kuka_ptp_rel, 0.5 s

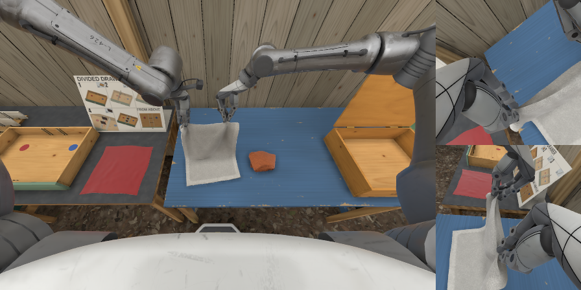R joints 88 54 -84 114 108 -47 10, 544 -34 274, -35 0 -94, 38 91 -14, 0, tips 17 43 133, 26 52 135, 6 49 134, -11 51 132. L joints 118 52 -125 130 76 -48 103, 538 127 262, -35 1 -94, -93 -5 35, 0, tips 16 -35 134, 23 -52 135, 6 -51 135, -11 -51 131. Torso joints 798. Base. Head 0 55. Camera 129 0 685, 57 0 -82, 0 -100 0

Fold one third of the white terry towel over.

R: PTP_REL {A1 -5.93, A2 -7.20, A3 -3.76, A4 -13.00, A5 -9.20, A6 6.26, A7 -7.78}
L: PTP_REL {A1 -13.19, A2 -4.96, A3 -0.14, A4 -11.84, A5 -19.83, A6 1.13, A7 7.53}
L: GRIP(0.5)
L: SET_thumb({thumb_x 0.0, thumb_y 0.9, thumb_z 0.5})
SET_torso({t1 -1.5})
